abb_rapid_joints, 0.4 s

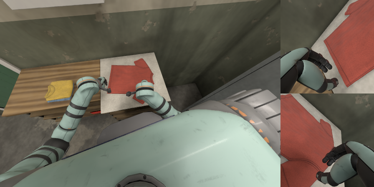R joints -1 8 -36 131 19 -133 102, 317 -142 101, 0 -1 -100, 88 -48 0, 24, tips 13 24 104, 18 58 105, 3 62 105. L joints 21 20 -35 114 40 -101 64, 423 83 97, 0 0 -100, -97 25 0, 24, tips 13 -24 104, 18 -58 105, 4 -62 105. Torso joints 345. Base. Head -20 63. Camera 69 -21 634, 39 -16 -91, -35 -94 1
T_ROB_R: MoveAbsJ [-1.1,8.1,-36.4,131.0,18.6,-132.5,101.9], vmax, fine, tool0;
T_ROB_R: g_MoveTo 23.7;
T_ROB_R: Set_thumb [13.2,23.7,103.6];
T_ROB_R: Set_index [17.7,58.3,104.9];
T_ROB_R: Set_middle [3.5,61.7,104.9];
T_ROB_L: MoveAbsJ [20.9,19.9,-35.2,113.8,39.8,-100.7,63.8], vmax, fine, tool0;
T_ROB_L: g_MoveTo 23.7;
T_ROB_L: Set_thumb [13.2,-23.7,103.6];
T_ROB_L: Set_index [17.7,-58.3,104.9];
T_ROB_L: Set_middle [3.6,-61.6,104.9];
Set_torso [345.4];
Set_base [0.0,0.0,0.0];
Set_head [-20.3,63.0];

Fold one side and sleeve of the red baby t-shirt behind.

T_ROB_R: MoveAbsJ [-2.7,4.0,-42.0,122.8,10.2,-131.3,112.5], vmax, fine, tool0;
T_ROB_R: g_MoveTo 35.6;
T_ROB_R: Set_thumb [12.4,15.0,105.1];
T_ROB_R: Set_index [17.7,63.4,105.7];
T_ROB_R: Set_middle [3.5,63.7,105.7];
T_ROB_L: MoveAbsJ [21.4,22.2,-37.7,108.1,38.2,-89.1,57.2], vmax, fine, tool0;
T_ROB_L: g_MoveTo 35.6;
T_ROB_L: Set_thumb [13.2,-15.0,105.1];
T_ROB_L: Set_index [17.7,-63.5,105.6];
T_ROB_L: Set_middle [3.6,-63.6,105.7];
